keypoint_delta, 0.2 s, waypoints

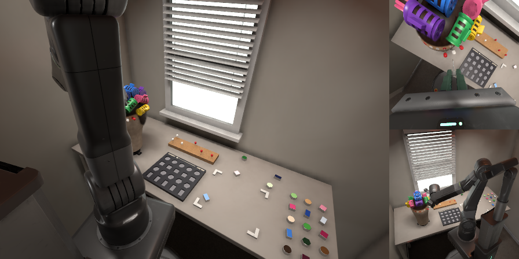R -264 374 617, 11 94 32, 98 -16 11, 10. Base. Camera 672, 4 56 83, 100 -6 0

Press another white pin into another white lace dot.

R458535486500480544481488534 B500500500
